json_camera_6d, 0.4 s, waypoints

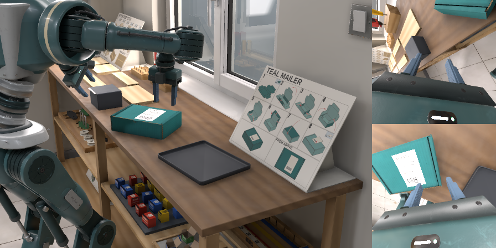R -77 -86 1706, -2 91 42, 90 21 -39, 60. L -379 -145 1826, 31 48 82, -32 86 -39, 60. Base. Camera 669, -1 -93 -36
{"right": {"position": [-0.077, -0.086, 1.706], "rotation": [0.439, -0.370, 0.819, 0.898, 0.206, -0.389], "gripper": 0.060}, "left": {"position": [-0.379, -0.145, 1.826], "rotation": [0.897, 0.138, -0.420, -0.316, 0.864, -0.391], "gripper": 0.060}, "base": [0.000, 0.000, 0.000]}

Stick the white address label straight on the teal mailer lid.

{"right": {"position": [-0.005, -0.103, 1.673], "rotation": [0.440, -0.397, 0.805, 0.896, 0.258, -0.363], "gripper": 0.060}, "left": {"position": [-0.379, -0.145, 1.826], "rotation": [0.897, 0.138, -0.419, -0.316, 0.864, -0.391], "gripper": 0.060}, "base": [0.000, 0.000, 0.000]}
